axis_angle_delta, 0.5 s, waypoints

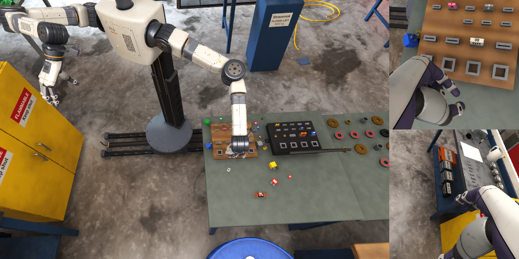R 521 19 1380, 0 0 -100, 100 0 0, 96, tips 15 -12 123, 21 106 124, 4 106 125, -13 107 122, -28 104 102. L 277 730 982, -1 52 -86, 35 80 48, 2, tips 15 -34 124, 16 -59 126, 6 -44 75, -10 -40 66, -22 -39 59. Base. Camera 762 753 2019, -43 -26 -86, -46 89 -4

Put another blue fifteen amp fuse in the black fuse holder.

right position: -0.1 0.0 0.0
left position: 3.3 -3.6 -2.3; rotation: 0.12 0.54 -0.83 36.4; gripper: 0.2; thumb: 0.0 0.0 0.0; index: -0.1 -0.1 0.0; middle: 0.0 0.0 0.0; ring: 0.0 0.0 0.0; little: 0.0 0.0 0.0
base: 0.0 0.0 0.0
